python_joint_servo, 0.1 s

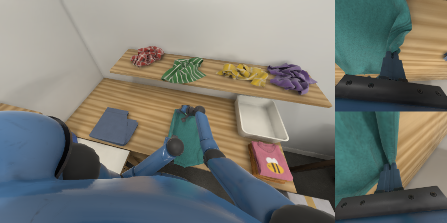R joints -15 27 60 40 -57 10, 647 63 808, 34 65 -68, 0 72 69, 3. L joints -47 -11 130 -25 -107 35, 351 57 882, 40 15 -90, 0 99 17, 3. Torso joints 661. Base. Camera 100 17 1576, 56 14 -82, 24 -97 0
right.servo_j([-0.265, 0.463, 1.047, 0.695, -1.002, 0.176])
right.gripper.move(0.003)
left.servo_j([-0.817, -0.186, 2.265, -0.432, -1.871, 0.605])
left.gripper.move(0.003)
torso.move(0.661)
base.move(0.000, 0.000, 0.000)

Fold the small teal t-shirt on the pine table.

right.servo_j([-0.254, 0.459, 1.045, 0.730, -0.999, 0.153])
right.gripper.move(0.004)
left.servo_j([-0.874, -0.148, 2.191, -0.448, -1.863, 0.668])
left.gripper.move(0.004)
